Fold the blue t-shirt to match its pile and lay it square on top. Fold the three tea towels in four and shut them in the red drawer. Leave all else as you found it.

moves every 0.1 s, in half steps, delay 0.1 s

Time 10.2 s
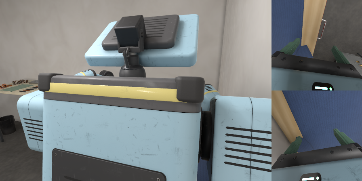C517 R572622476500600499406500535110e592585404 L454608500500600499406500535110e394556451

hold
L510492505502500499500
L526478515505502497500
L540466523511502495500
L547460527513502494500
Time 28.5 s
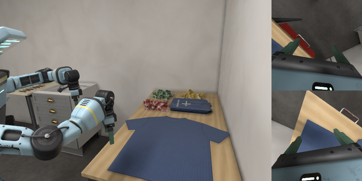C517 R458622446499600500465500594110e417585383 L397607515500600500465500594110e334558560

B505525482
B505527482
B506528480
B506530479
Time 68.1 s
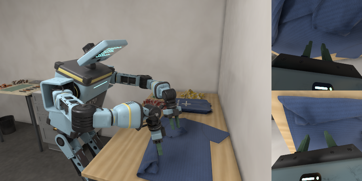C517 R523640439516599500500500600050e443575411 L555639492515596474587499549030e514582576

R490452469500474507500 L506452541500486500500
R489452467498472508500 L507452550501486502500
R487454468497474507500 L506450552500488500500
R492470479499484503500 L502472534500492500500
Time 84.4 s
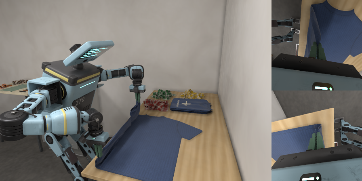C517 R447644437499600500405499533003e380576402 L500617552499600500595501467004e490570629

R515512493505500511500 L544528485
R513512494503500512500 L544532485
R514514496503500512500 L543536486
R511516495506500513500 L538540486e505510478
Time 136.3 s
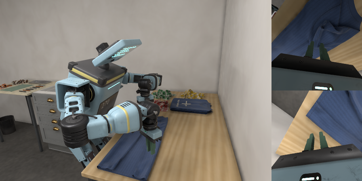C517 R511632426500600500446500584019e442577390 L510630532500600500594500533020e538586603

B496496500
B490488500
B483480500
B477474500
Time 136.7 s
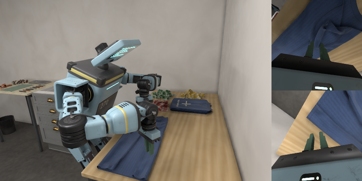C517 R508632424500600500446500584019e440577388 L507630530500600500594500533020e536586602

B474470501
B475470501
B477473501
B481478500
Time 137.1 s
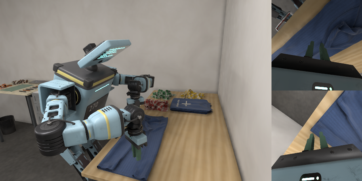C517 R491632414500600500446500584019e423577378 L490629520500600500594500533020e518586592

B487485500
B494494500
hold
hold
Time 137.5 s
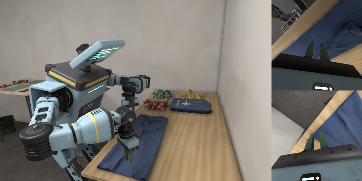C517 R486632412501600500446500584019e418577375 L485629518500600500594499533020e513586589

hold
hold
hold
hold
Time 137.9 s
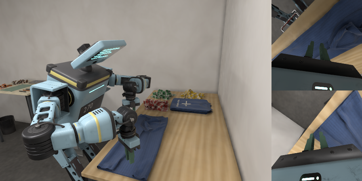C517 R486632412500600500446500584019e418577375 L485630518500600500594500533020e513586589

hold
L525502506503484501535
L548504510504468502500
L556506511504464502500
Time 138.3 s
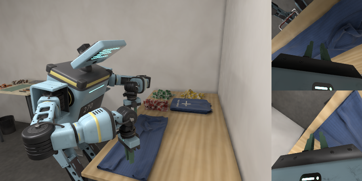C517 R486632412500600500446500584019e418577375 L491630519499600502590500544039e513586592

L554508512504466502500
L551510514504466502500
L547510511504468502500
L547512511502470503500
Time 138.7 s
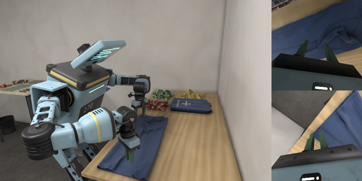C517 R486632412500600500446500584019e418577375 L502632521496600505575500566055e512586596

L545514512501472502500
L541514513501474502500
L538516512501476502500
L535518511501478502500
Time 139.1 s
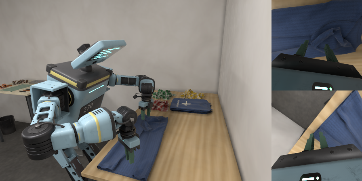C517 R486632412500600500446500584019e418577375 L511636524493600505560501580055e511587599

L533518512503478501500
L532518513503480501500
L528518516500482500500
L526520515500484500500
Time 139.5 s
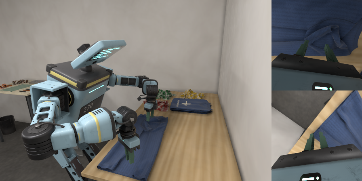C517 R486632412500600500446500584019e418577375 L518640527491600505547500588055e510589601

L524520513500486500500
L524522516500486500500
L520526518500486500500e493502516
L519530516500488500500
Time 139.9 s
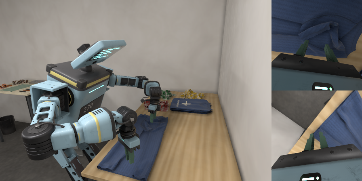C517 R486632412500600500446500584019e418577375 L523645530490599504537500593055e508590603

L517530516500492500500
L509530511500494500500
L502528503
L497528502
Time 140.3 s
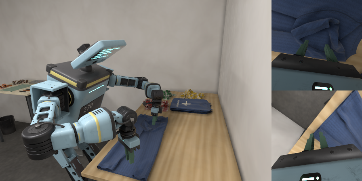C517 R486632412500600500446500584019e418577375 L526651533490599503532500595055e507592605

L494524501
L496514500
hold
L500500500
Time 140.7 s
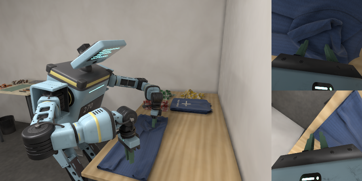C517 R486632412500600500446500584019e418577375 L525655533490599503532500595055e507594605

hold
L498500501
L487500506
L475502508
L470502512
L470502512
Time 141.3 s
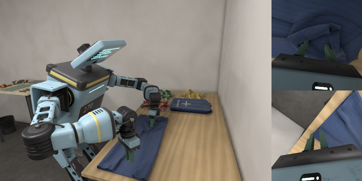C517 R486632412500600500446500584019e418577375 L521655534490599503533500595055e506594606

L469502510
L469502510
L469502510499500498500
L469500510
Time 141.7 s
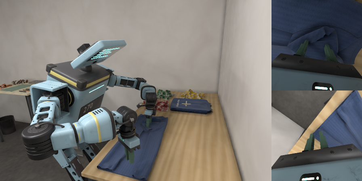C517 R486632412500600500446500584019e418577375 L514655537491600503533500595055e504595610

L467500511e493494516
L465502512
L465500512499500498500
L466500509
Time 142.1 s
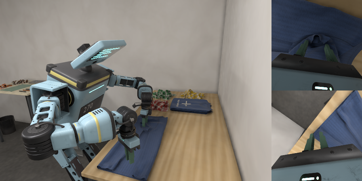C517 R486632412500600500446500584019e418577375 L506655540492600502533500595055e501594615

L466502509499500498500
L467502508501500497500
L469500507501500497500
L472500508498500497500
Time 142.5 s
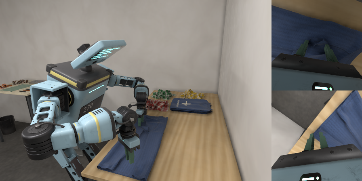C517 R486632412500600500446500584019e418577375 L498655541494600502533500595055e500595617

L474496507498500497500
L476490503500500496500
L477478500499500494500
L478468499499502494500
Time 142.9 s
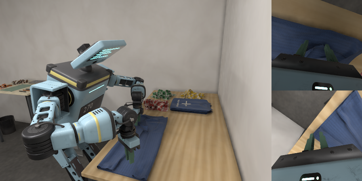C517 R486632412500600500446500584019e418577375 L493654542497600501533500595055e499595619

L481464495498502497500
L483466487499500498500
L482470478
L481472472500502500500e525492464
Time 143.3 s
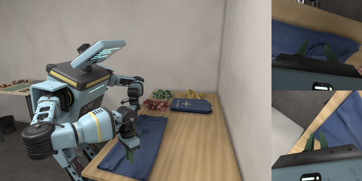C517 R486632412500600500446500584019e418577375 L489646541500600500533500594055e500593618

L479472461500506500500
L476472454500506500500
L476472445500506500500
L474474438500508500500
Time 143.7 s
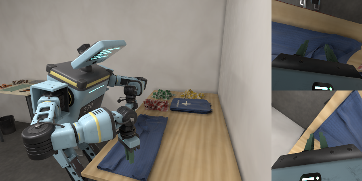C517 R486632412500600500446500584019e418577375 L484639530501600500537500593055e508593603

L473474430501508502500
L474476431499508503500e525484410
L486486457e514478447
L494496487
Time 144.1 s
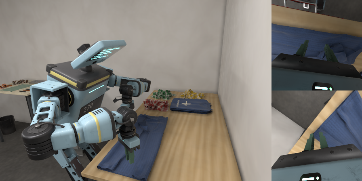C517 R486632412500600500446500584019e418577375 L479634517500600500542500591055e513590586

L498500501500500500500
hold
hold
B500495500
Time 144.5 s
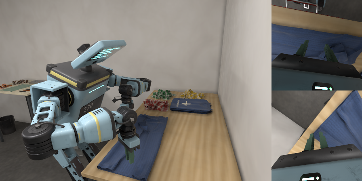C517 R486632412500600500446500584019e418577375 L478634517500600500542500591055e513590585

B499487500
B498479501
B498475501
B499476500
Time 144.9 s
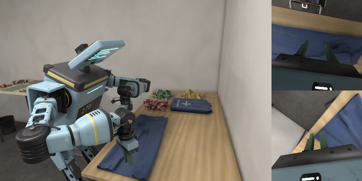C517 R483632405500600500446500584019e415577368 L475634510500600500542500591055e510590578

B499482500
B499491500
hold
hold
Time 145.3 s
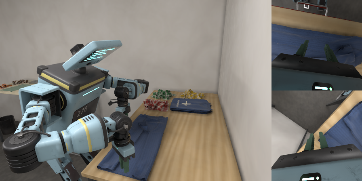C517 R481632400500600500446500584019e413577363 L473634504500600500542500591055e508590573

hold
hold
hold
hold
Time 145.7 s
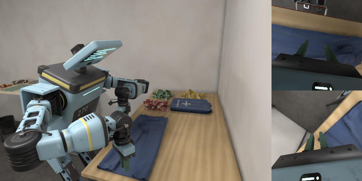C517 R481632400500600500446500584019e413577364 L473634505500600500542500591055e508590574

hold
R511504510500512500522 L489502474500496500491
R521508515500522500500 L477502446500494500500
R525510518500526500500 L472502435500494500494e508484420
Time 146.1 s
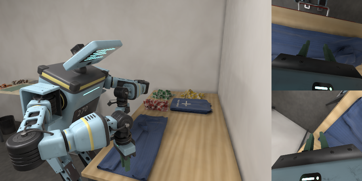C517 R483632402500600500451500587028e414578364 L472635501500600500540500592046e508591571

R525510518500528500500 L475504436500492500500e507474423
R523512519500526500500 L475506436500492500500e499490426
R521514520500526500500 L473508437498494501500
R521512520500526500500 L475508436498496501500
